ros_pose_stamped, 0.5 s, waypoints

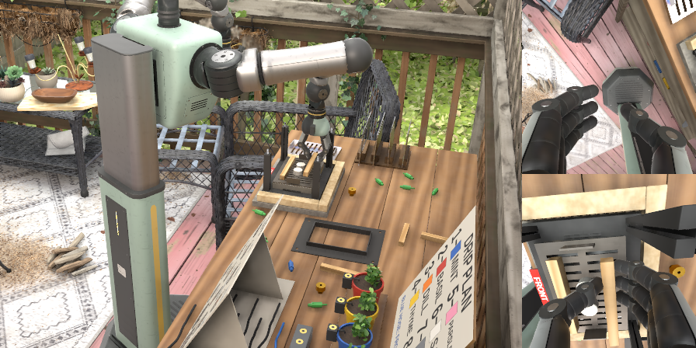R 451 -233 107, 0 0 -100, 51 -86 0, 11, tips 0 -15 144, 23 14 146, 0 14 147, -23 14 146. L 400 178 253, 0 0 -100, -13 -99 0, 28, tips 0 24 145, 23 -22 147, 0 -22 147, -23 -22 147. Base. Camera -1057 -1582 1113, 60 64 -47, 73 -68 2
right_pose: {position: {x: 0.4506, y: -0.2330, z: 0.1067}, orientation: {x: -0.964, y: -0.266, z: 0.000, w: 0.000}}
right_gripper: {position: 0.0113}
right_thumb: {thumb_x: 0.0000, thumb_y: -0.0151, thumb_z: 0.1442}
right_index: {index_x: 0.0230, index_y: 0.0141, index_z: 0.1463}
right_middle: {middle_x: 0.0000, middle_y: 0.0139, middle_z: 0.1466}
right_ring: {ring_x: -0.0230, ring_y: 0.0141, ring_z: 0.1461}
left_pose: {position: {x: 0.4004, y: 0.1779, z: 0.2527}, orientation: {x: -0.998, y: 0.066, z: 0.001, w: 0.000}}
left_gripper: {position: 0.0278}
left_thumb: {thumb_x: 0.0000, thumb_y: 0.0238, thumb_z: 0.1451}
left_index: {index_x: 0.0230, index_y: -0.0220, index_z: 0.1468}
left_middle: {middle_x: 0.0000, middle_y: -0.0218, middle_z: 0.1469}
left_ring: {ring_x: -0.0230, ring_y: -0.0218, ring_z: 0.1466}
base: {forward: 0.0000, left: 0.0000, turn_left: 0.000}

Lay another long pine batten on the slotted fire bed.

right_pose: {position: {x: 0.4527, y: -0.2350, z: 0.0825}, orientation: {x: -0.965, y: -0.263, z: 0.000, w: 0.000}}
right_gripper: {position: 0.0107}
right_thumb: {thumb_x: 0.0000, thumb_y: -0.0162, thumb_z: 0.1443}
right_index: {index_x: 0.0230, index_y: 0.0151, index_z: 0.1462}
right_middle: {middle_x: 0.0000, middle_y: 0.0149, middle_z: 0.1466}
right_ring: {ring_x: -0.0230, ring_y: 0.0151, ring_z: 0.1461}
left_pose: {position: {x: 0.4008, y: 0.1781, z: 0.2525}, orientation: {x: -0.998, y: 0.066, z: 0.001, w: 0.000}}
left_gripper: {position: 0.0287}
left_thumb: {thumb_x: 0.0000, thumb_y: 0.0241, thumb_z: 0.1455}
left_index: {index_x: 0.0230, index_y: -0.0221, index_z: 0.1469}
left_middle: {middle_x: 0.0000, middle_y: -0.0219, middle_z: 0.1470}
left_ring: {ring_x: -0.0230, ring_y: -0.0215, ring_z: 0.1470}
base: {forward: -0.0001, left: -0.0003, turn_left: 0.001}
